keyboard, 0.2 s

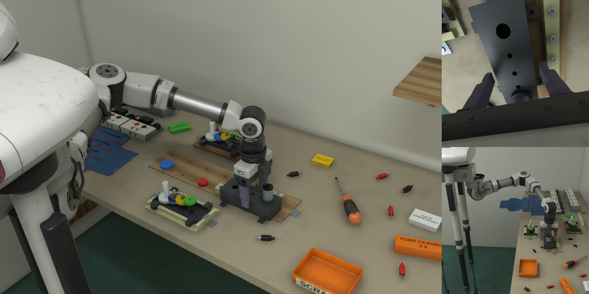R 38 846 1056, 0 100 -1, 60 1 80, 74. Camera 892, -3 55 84, 100 6 0

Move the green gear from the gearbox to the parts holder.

> a4 r26 x6
